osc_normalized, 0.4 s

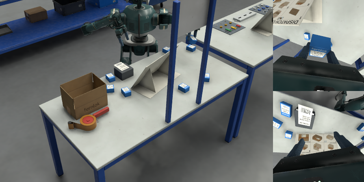R 398 -110 268, 11 30 -95, -94 35 0, 100. L 405 415 299, 39 -11 -91, -53 78 -32, 51. Base. Camera 2634 31 1468, -80 -2 -60, -2 100 -1

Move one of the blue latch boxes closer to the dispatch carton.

[0.000, 0.000, 0.000, 0.000, 0.000, 0.000, -0.81, -0.156, -0.687, 0.174, -0.183, -0.240, -0.675, 0.28, 0.000, 0.000, 0.000]
